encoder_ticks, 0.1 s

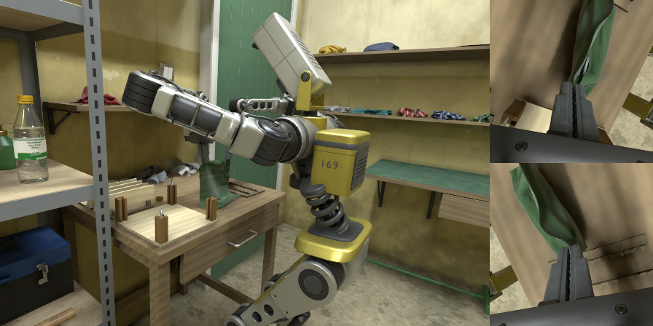R joints 110 35 -98 110 -69 73 -7, 389 -51 960, 0 26 -97, 99 -16 -4, 1. L joints 116 42 -104 115 -66 72 -10, 378 89 971, 1 -26 -97, -98 -18 4, 2. Torso joints 332. Base. Camera -298 791 1182, 57 -79 -22, -80 -59 6
3297,2443,928,3303,1258,2879,1966,1,3371,2525,870,3359,1301,2865,1933,2,332,0,0,2048

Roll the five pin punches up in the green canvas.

3277,2428,924,3249,1251,2882,1927,0,3346,2506,866,3302,1290,2866,1895,0,332,0,0,2048
